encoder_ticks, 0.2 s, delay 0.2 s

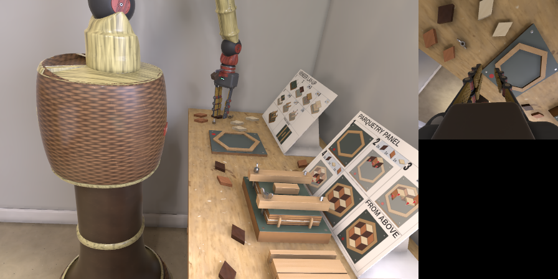R joints -40 20 51 88 -2 23 -11, 399 305 97, -3 -4 -100, 80 -60 0, 32. Torso joints 395. Base. Camera 326 -933 556, 3 90 -43, 99 2 10
1593,2279,2628,3050,2029,2314,1918,32,395,0,0,2048

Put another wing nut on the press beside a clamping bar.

1500,2334,2612,2990,2042,2303,1662,32,395,0,0,2048
